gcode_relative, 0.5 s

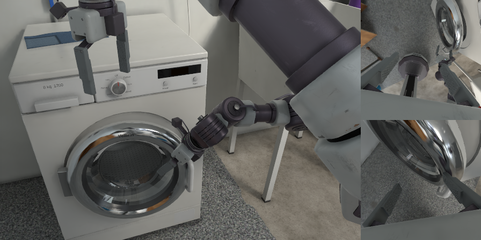R 554 -198 563, 61 -11 -78, -7 -99 8, 104. L 577 15 943, 0 0 -100, 0 -100 0, 104. Camera 188 455 1205, 38 -75 -55, -89 -45 -1

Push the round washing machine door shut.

T1 G91 G1 X23.1 Y-33.1 Z0.4 A0.6 B-0.2 C0.0 S104.0
T2 G91 G1 X-0.2 Y0.3 Z0.1
